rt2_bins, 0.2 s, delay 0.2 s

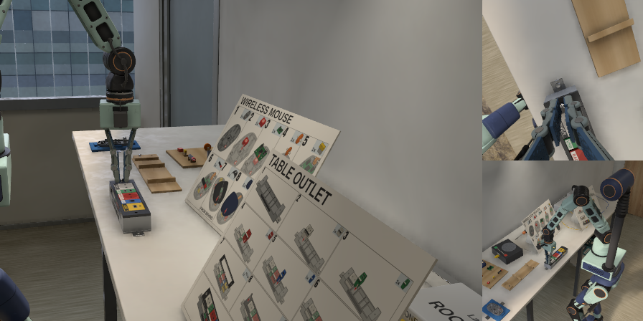R 351 189 63, 0 0 -100, 99 -14 0, 8. Base. Camera 142 -1212 502, 34 90 -27, 94 -34 3

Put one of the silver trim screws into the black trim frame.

0 128 129 128 129 128 97 255 128 128 128
